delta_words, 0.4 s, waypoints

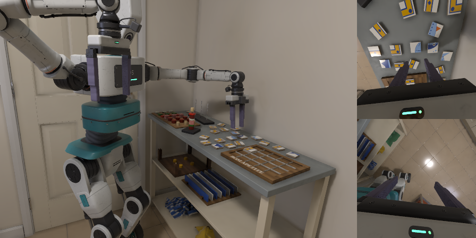R -201 114 693, 0 100 0, -43 0 -90, 128. L 334 339 1176, 8 99 -10, 85 -1 53, 54. Base. Camera 433, 1 26 97, 100 -4 0

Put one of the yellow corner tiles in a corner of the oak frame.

R right 0 tipaway 0 L left 36 up 33 away 140 tipaway 2 ccw 1 tipleft 2 B500500500
